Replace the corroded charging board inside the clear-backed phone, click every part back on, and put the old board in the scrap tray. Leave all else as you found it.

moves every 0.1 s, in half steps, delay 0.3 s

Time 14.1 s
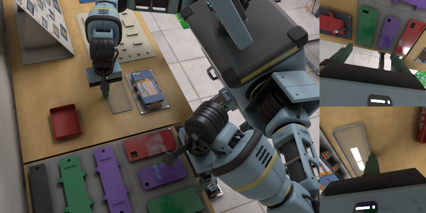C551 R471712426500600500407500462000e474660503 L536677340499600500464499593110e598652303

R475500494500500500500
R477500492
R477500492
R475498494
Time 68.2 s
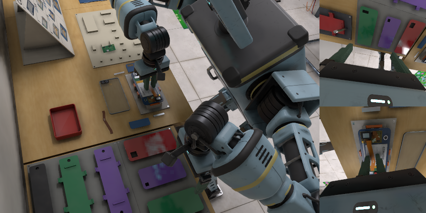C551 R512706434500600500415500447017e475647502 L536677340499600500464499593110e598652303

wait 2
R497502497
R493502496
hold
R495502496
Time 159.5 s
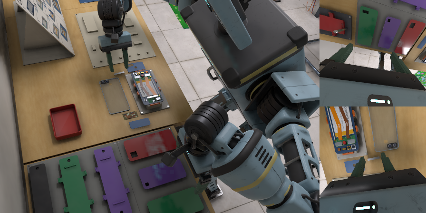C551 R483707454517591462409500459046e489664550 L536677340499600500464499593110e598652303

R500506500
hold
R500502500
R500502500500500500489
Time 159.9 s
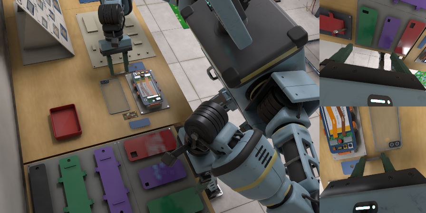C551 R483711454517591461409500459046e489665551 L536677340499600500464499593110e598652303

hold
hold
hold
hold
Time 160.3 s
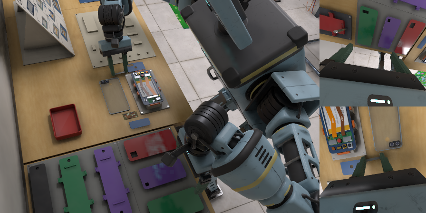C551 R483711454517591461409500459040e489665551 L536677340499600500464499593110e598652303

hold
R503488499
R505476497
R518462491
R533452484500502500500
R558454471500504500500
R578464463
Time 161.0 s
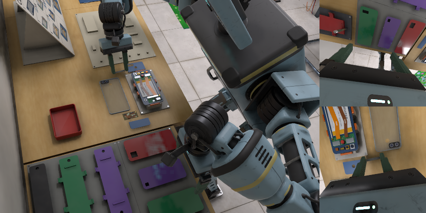C551 R486705453517591461409500460040e488664550 L536677340499600500464499593110e598652303

R581484462500502500500e478482465
R568500468e481486464
R542510481
R522512491
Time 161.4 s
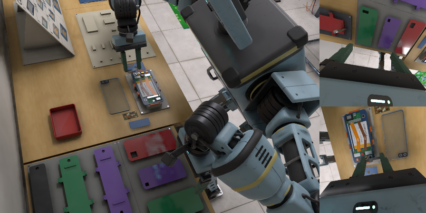C551 R500699446516591461408500462040e484660544 L536677340499600500464499593110e598652303

R508510496
R503506499500502500500
hold
hold
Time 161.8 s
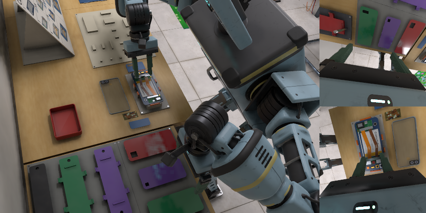C551 R506701443516591461408500462040e483660540 L536677340499600500464499593110e598652303

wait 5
R499508502
R499516502500502500500
R499514502
R498508499
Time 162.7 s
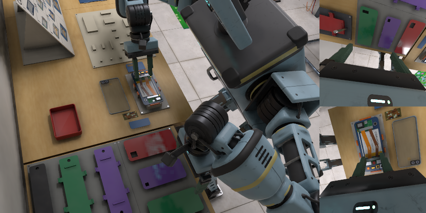C551 R506702443516591461407500463040e483660540 L536677340499600500464499593110e598652303

R498506499
R500506500
hold
R500504500
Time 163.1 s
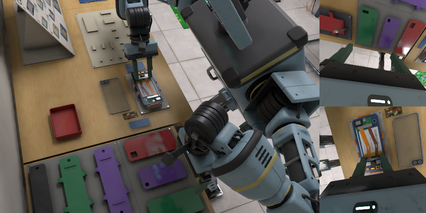C551 R506704444516591461407500463040e483661541 L536677340499600500464499593110e598652303

hold
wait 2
R500502500500500500514
R500502500500500500506
R500500500
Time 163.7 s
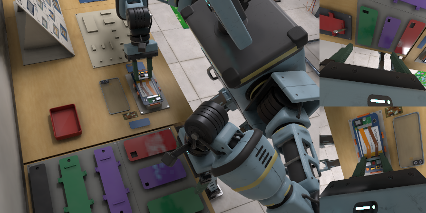C551 R506704444516591461407500463040e483662541 L536677340499600500464499593110e598652303

hold
R498496499
R500488494502500501500
R501480485508500503500
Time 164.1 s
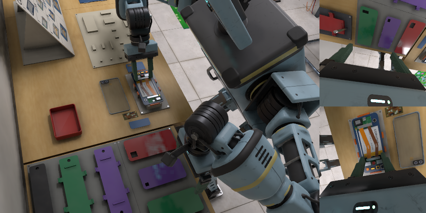C551 R506705444516591461407500463046e483662541 L536677340499600500464499593110e598652303

R500478468513500504500
R498478449516500508531
R498480425520500509500e467460379
R499486411520500509500e476456365
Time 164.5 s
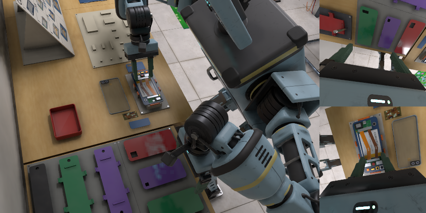C551 R506700439513593467407500463046e480658534 L536677340499600500464500593110e598652303

R499494404521500507500e487466363
R499502404518500508500e501476367
R499512404518500508500e512480371
R497520410518500508500
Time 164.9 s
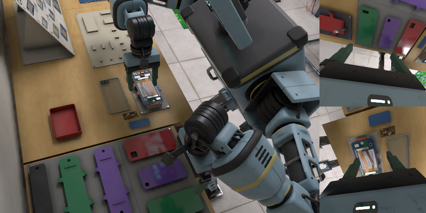C551 R506698422508598480407501463077e475650505 L536677340499600500464500593110e598652303

R498528425520500509500
R498534444518500508500
R498530468
R498522489501500503500
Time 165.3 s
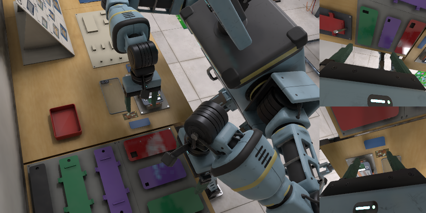C551 R505703401502600498407501463077e479648478 L536677340499600500464500593110e597652303

R499512497
R500506500
hold
hold
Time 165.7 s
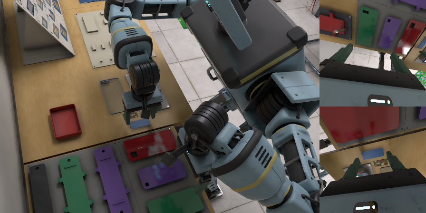C551 R505707399500600500407500463077e481649472 L536677340499600500464500593110e597652303

hold
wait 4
R499514502
R499524502500502500500
R500524500
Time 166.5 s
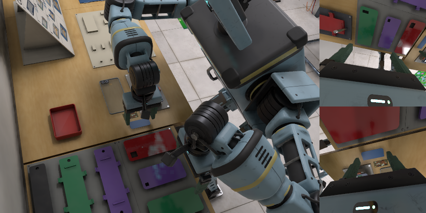C551 R505708399500600500407500463077e481649472 L536677340499600500464499593110e597653303

R500518500
R500512500
hold
R500502500
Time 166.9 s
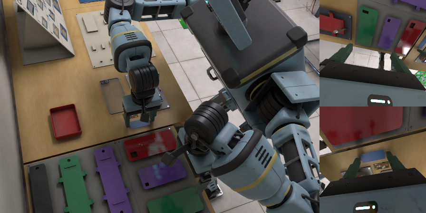C551 R505713399500600500407500464077e480652472 L536677340499600500464499593110e597653303

R500502500502500501486
hold
R500500500500500500500
hold
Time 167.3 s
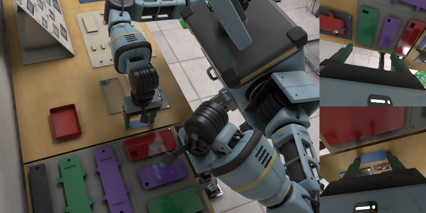C551 R505713399500600500407500464069e480652472 L536677340499600500464499593110e597653303

R500500500500500500493
R500500500500500500504
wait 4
R500488500
R501474504
R508458515
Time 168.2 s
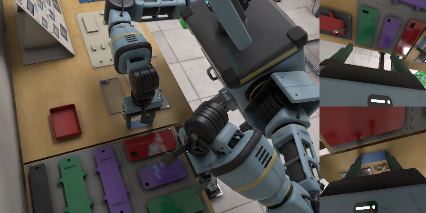C551 R505713399500600500407500464069e480652472 L536677340499600500464499593110e597653303

R515448530
R528450556500498500500
R537460578
R536482580
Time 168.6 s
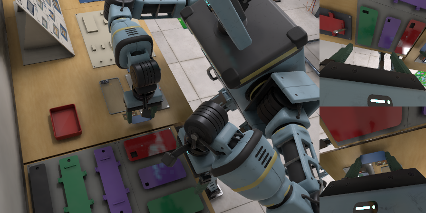C551 R507705402500600500407500464069e480648475 L536677340499600500464499593110e597653303

R532502568e490490549
R521514543
R510516520
R502512507
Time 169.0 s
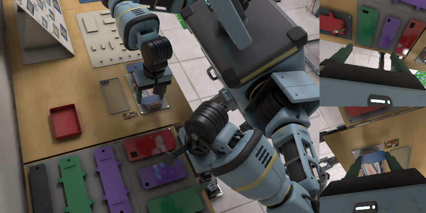C551 R515700420499600500407499463069e477644487 L536677340499600500464499593110e598652303

R499506502
R500504500
hold
hold
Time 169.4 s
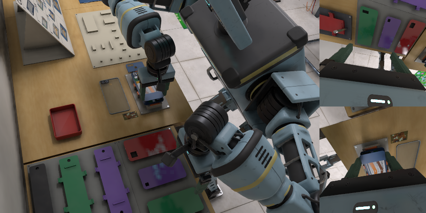C551 R515703421500600500407500463069e477645488 L536677340499600500464499593110e598652303

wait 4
R500508500500498500500
R499516502
R499514502
R500508500
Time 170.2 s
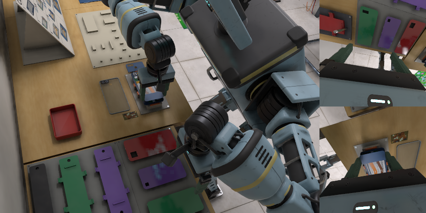C551 R515704421500600500407500462069e477646488 L536677340499600500464499593110e598652303

R500506500
R500506500
R500504500
R500504500
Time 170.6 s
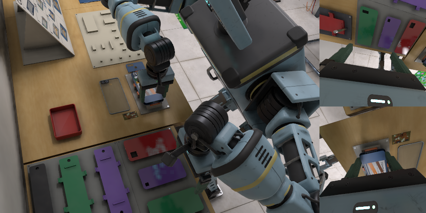C551 R515706422500600500407500462069e477647488 L536677340499600500464499593110e598652303

hold
hold
R500502500
R500500500500500500514
R500500500500500500508
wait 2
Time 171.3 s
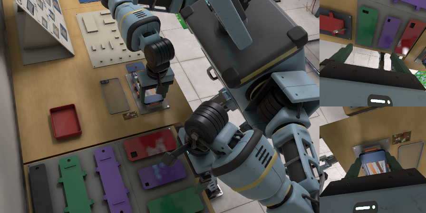C551 R515706421500600500407500462070e477647488 L536677340499600500464499593110e598652303

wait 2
R500496500
R499488504
R496480511
R488474530
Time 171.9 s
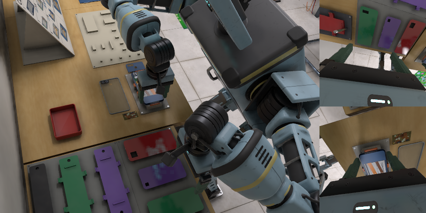C551 R515705422500600500407500462077e477647488 L536677340499600500464499593110e598652303

R481472549
R472476569
R467484586
R464492593501500498500e506506608
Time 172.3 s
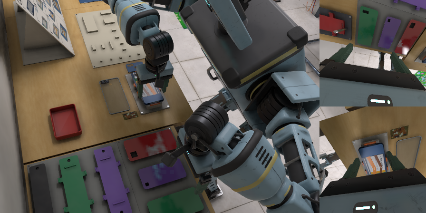C551 R513701428500600500407500462077e476645496 L536677340499600500464499593110e598652303

R465500592e513508612
R465510592e520518610
R466518588e526524604
R471526574502502501500e527524589
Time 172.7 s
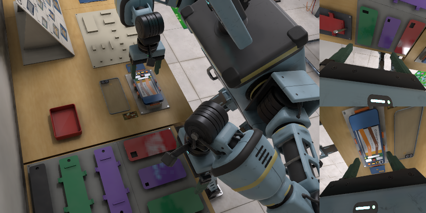C551 R505698447500600500407500462077e477646519 L536677340499600500464499593110e598652303

R477532556
R487530533
R494522513
R497512501
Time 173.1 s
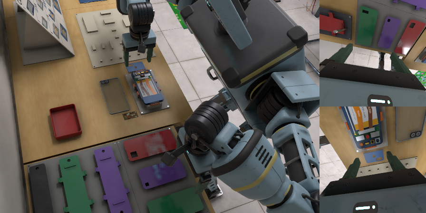C551 R498705464500600500407500463077e483652539 L536677340499600500464499593110e598652303

R500506500
hold
hold
hold
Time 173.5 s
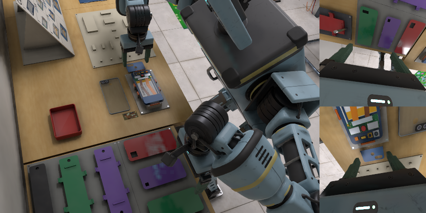C551 R498707465500600500407500463077e483654540 L536677340499600500464499593110e598652303

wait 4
R500514500
R500526500
R500526500
R498518499
R500512500
